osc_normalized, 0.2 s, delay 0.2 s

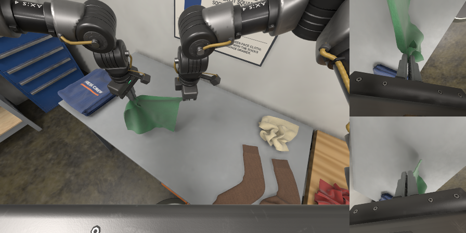R 530 -44 1127, 25 1 -97, -96 -9 -25, 2. L 531 171 1127, 18 -1 -98, -87 47 -16, 5. Base. Head 0 54. Camera 123 0 1561, 58 0 -81, 0 -100 0

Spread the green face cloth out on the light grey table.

[0.000, 0.000, 0.000, 0.000, 0.000, 0.000, 1.00, 0.000, 0.000, 0.000, 0.000, 0.000, 0.000, 1.00, 0.000, 0.000, 0.000, 0.000, 0.000]
